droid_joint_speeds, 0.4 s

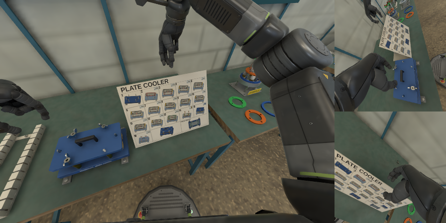R joints 109 14 -74 70 85 -97 37, 526 -26 335, -25 -9 -96, 91 31 -26, 40, tips 15 19 124, 23 74 125, 6 74 125, -10 40 66, -21 39 60. L joints 113 96 -68 126 121 -88 -6, 269 329 312, 0 0 -100, -70 72 0, 25, tips 15 -19 125, 15 -75 126, 6 -43 74, -10 -40 66, -22 -39 59. Torso joints 296. Base. Head -3 46. Camera 90 0 535, 67 -3 -75, -5 -100 0

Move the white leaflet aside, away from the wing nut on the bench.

[-0.10, -0.08, -0.11, -0.06, -0.06, 0.13, 0.04, 0.58, 0.000, 0.000, 0.000, 0.000, 0.000, 0.000, 0.000, 0.000, 0.000, 0.000, 0.000, 0.000, 0.000, 0.000, 0.000, 0.00, 0.00, 0.00, 0.00, 0.00, 0.00, -0.01, 0.74, 0.000, 0.000, 0.000, 0.000, 0.000, 0.000, 0.000, 0.000, 0.000, 0.000, 0.000, 0.000, 0.000, 0.000, 0.000, 0.001, 0.000, 0.000, 0.000, 0.00, 0.00]
